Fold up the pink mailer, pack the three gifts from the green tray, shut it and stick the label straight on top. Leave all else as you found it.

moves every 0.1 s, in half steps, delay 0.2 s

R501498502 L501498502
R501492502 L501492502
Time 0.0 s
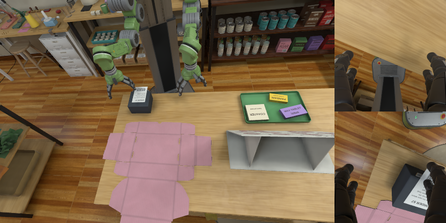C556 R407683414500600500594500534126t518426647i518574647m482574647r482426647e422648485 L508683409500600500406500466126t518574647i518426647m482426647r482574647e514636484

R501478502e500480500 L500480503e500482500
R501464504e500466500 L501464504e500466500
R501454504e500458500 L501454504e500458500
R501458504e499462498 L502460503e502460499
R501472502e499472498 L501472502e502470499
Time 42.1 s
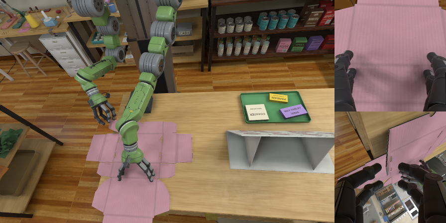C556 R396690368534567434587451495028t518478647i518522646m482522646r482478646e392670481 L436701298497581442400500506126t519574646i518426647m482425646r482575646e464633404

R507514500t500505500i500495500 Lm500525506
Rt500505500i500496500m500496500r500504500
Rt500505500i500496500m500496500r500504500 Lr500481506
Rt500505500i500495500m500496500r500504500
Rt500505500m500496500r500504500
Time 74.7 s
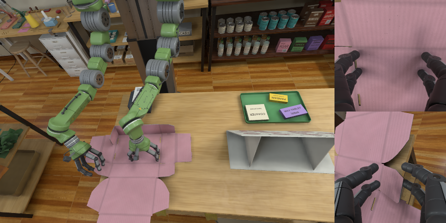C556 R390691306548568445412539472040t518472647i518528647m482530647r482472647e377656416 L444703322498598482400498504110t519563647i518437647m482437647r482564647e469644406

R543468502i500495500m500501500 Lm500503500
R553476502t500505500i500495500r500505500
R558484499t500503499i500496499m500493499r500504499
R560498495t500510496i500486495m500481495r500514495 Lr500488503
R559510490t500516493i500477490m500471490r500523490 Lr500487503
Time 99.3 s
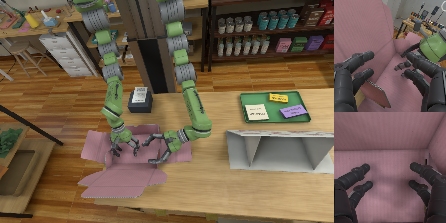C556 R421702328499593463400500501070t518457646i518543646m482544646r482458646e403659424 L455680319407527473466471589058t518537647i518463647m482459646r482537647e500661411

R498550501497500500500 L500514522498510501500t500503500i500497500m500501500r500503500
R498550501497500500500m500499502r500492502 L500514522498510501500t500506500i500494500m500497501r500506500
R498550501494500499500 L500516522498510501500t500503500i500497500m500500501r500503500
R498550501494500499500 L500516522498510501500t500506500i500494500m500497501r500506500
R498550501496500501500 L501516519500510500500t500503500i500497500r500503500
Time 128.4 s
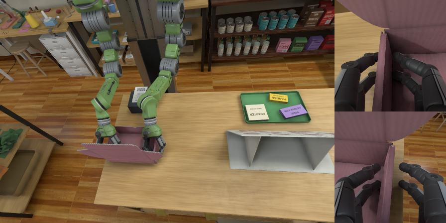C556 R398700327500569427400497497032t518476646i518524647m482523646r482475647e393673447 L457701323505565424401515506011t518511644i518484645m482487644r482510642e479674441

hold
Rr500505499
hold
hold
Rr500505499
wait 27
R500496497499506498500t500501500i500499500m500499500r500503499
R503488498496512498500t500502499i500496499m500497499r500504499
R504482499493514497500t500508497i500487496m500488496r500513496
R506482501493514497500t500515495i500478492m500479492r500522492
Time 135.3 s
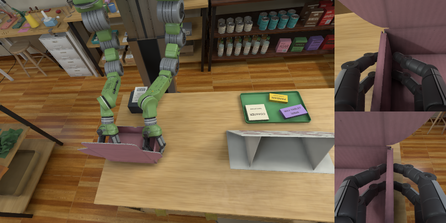C556 R398699328492564424400496507005t519490644i518510643m482509643r482489643e394674449 L457701323505564423401515507012t518511644i518484646m482487644r482509642e479674441

hold
Ri500489496
R503546498503502508500t499502499i500491497m500494498r500508497
R505550497504502512500t499501500i500493498m500495499r500507498
R505554497504502517500t499500500i500494498m500497499r500506498
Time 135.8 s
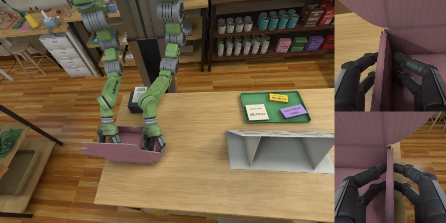C556 R398699328492565424400496507005t519490643i518510643m482509643r482489643e394674449 L457701323505564423401515507012t518511644i518484646m482487644r482509642e479674441

R505558497503502518500i500495499m500498500r500505499
R505558497501504516500t500499501
Ri500495499m500499500r500505499
R504554495496506508500
R504552495
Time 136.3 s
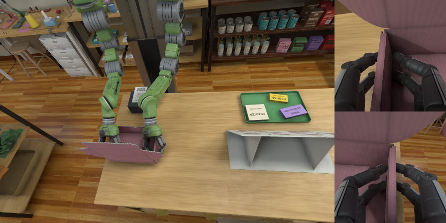C556 R398700328488567427401487505008t518488644i518512645m482509643r482486645e395673447 L457701323505564423401515507012t518511644i518484646m482487645r482509642e479674441

Rm500499500
hold
Rm500499500
Rt500499500r500505499
Ri500495499
hold
Ri500495498
Ri500494498
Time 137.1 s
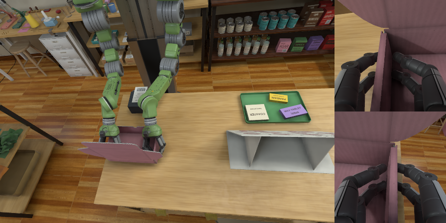C556 R399700328488568427401487504010t518487644i518513645m482509644r482487645e395673447 L457701323505564423401515507012t518511644i518484646m482487645r482509642e479674441

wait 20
Rt500502499i500491497m500496498r500507497 Lm500504499
Rt500505498i500488495m500493497r500510496 Lt500504501i500504499m500500501r500505503
Lt500509502i500497500m500494501r500510504
Rr500510496 Lt500511503i500494501m500491502r500514505
Lt500508502i500494501m500491502r500516506
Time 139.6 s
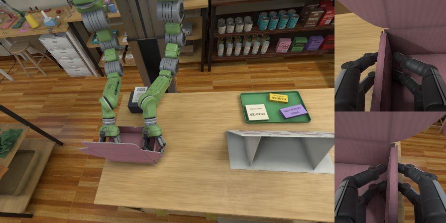C556 R399700328488568427401487505007t518490643i518513645m482509643r482487644e395673447 L457701323505564423401515507014t518513644i518483646m482486645r482509642e479674441

Lm500494501r500519507
Li500498500m500498500r500522507
Lr500525508
Lr500528508
Lr500531508
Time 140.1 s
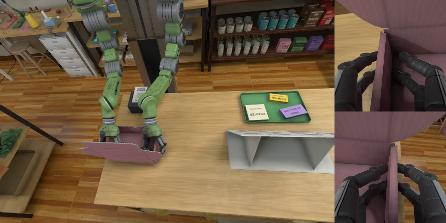C556 R399700328488568427401487505006t518490643i518513645m482509643r482487644e395673447 L457701323505564423401516507030t518523647i518477647m482477647r482510642e479674441

L506528501503502505500t500502500i500498500m500498500r500536507
L506498505505502521500r500539507
R504546495 L506462513506502530500r500540506
R502536496493504505500 L507434517503502522500r500532502
R502524496495502503500 L504412524504502509500r500494499
R500512497497502502500r500510496 L506406537509502503500r500479499
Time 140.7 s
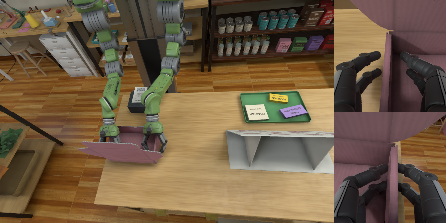C556 R399700328488568428401488504006t518491643i518513645m482509643r482488644e395673447 L458693326496566425400501507033t518525647i518475647m482475647r482548649e481672444

R499504498497500502500 L518402546513500501500r500477498
R500502500497500502500 L550412548r500486498
L581424546
Ri500490496r500511496 L594430547
L600438545503500500500t500504500i500496500m500496500r500502500
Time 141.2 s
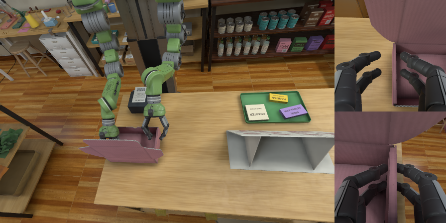C556 R399700327489569428401488504006t518490643i518512644m482508643r482487644e395673447 L470669338495570429400500507034t518525647i518475647m482475647r482526647e484665447

R500504503 L607460535506500498500t500510500i500491500m500490500r500508500
Re500502503 L616480527509500499500t500514500i500486500m500485500r500514500e530496491
L621490523509500499500t500517500i500483500m500483500r500517500e533498484
L621494523509500499500t500517500i500481500m500482500r500519500e536492485
L619494524510498498500t500518500i500481500m500481500r500519500e538488481
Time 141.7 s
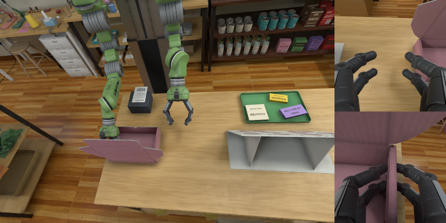C556 R399700327489569428401488504006t518490643i518512644m482508643r482487645e395672447 L497661346494574433400500508060t518539647i518462647m482462647r482538647e492662448

L619496524510498498500t500518500i500481500m500481500r500519500e542488476
L618494523509500499500t500513500i500486500m500486500r500514500e547484477
Re500508503 L618494523509500499500m500492499
L618494525510498498500
L604494523509498499500
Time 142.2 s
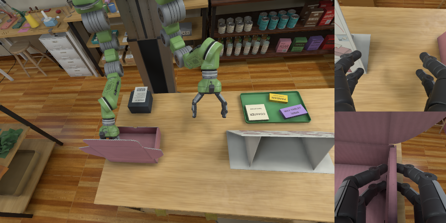C556 R399700327489568428401488504006t518490643i518512644m482508643r482487645e395672447 L532660352495580440400499508109t518562647i518438647m482438647r482562647e504658443

L558494513
L516498506
L497500502
Rr500512495
L496500501502500499500
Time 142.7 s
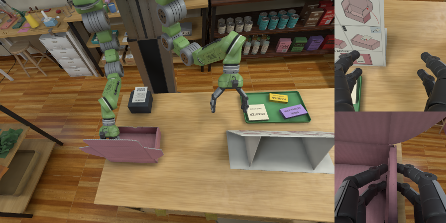C556 R399700327489569428401488504006t518490643i518512644m482508643r482487645e395673447 L543659354495582442400500508110t518563647i518437647m482437646r482563647e510654441

hold
B498503500
B494511500
Ri500490497 B488522500
B483533500
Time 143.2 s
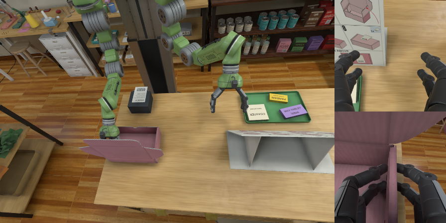C556 R400700327489569428401488504006t518490643i518512644m482508643r482487644e397673448 L543659355496582443400500508110t518563647i518437647m482437646r482563647e512654442

B478542500
B474549500
B471554500
B470557500
B469558499
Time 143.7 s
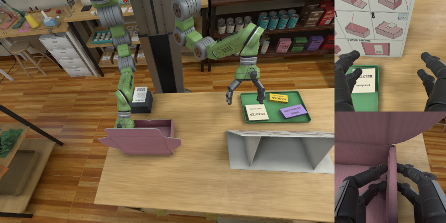C556 R427700340489568428401488504006t518490643i518512645m482508644r482487644e420673459 L571660368496582443400500508110t518563647i518437647m482437646r482563647e535654452

B469558499
B470556500
Ri500491496 B473551501
B476545500
B480538500
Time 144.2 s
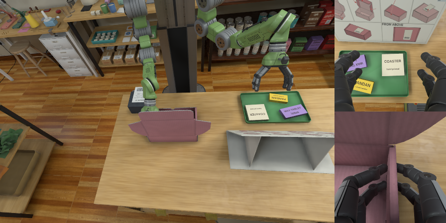C556 R455700353488568428401488504006t518490643i518511645m482508644r482487644e451673473 L599660380495582443400500508110t518563647i518437647m482437646r482563647e566654467

B485529500
B491518500
B496508500
hold
hold
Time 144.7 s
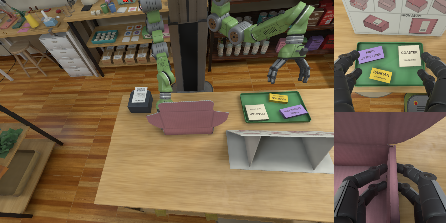C556 R469700360488568428401488504006t518490643i518511645m482508644r482487644e464673479 L613660387495582443400500508110t518563647i518437647m482437646r482563647e579654473

hold
hold
hold
hold
hold
